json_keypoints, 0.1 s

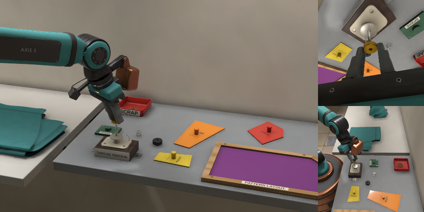R 480 -296 117, 27 -19 -94, 57 82 0, 24. Camera -817 -780 758, 88 24 -40, 27 -96 0
{"arm": {"points": [447.4, -273.3, 229.9, 466.8, -314.3, 116.6, 492.3, -277.9, 116.5]}}

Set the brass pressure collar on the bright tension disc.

{"arm": {"points": [447.4, -273.2, 228.2, 469.1, -311.0, 114.9, 490.2, -281.0, 114.8]}}
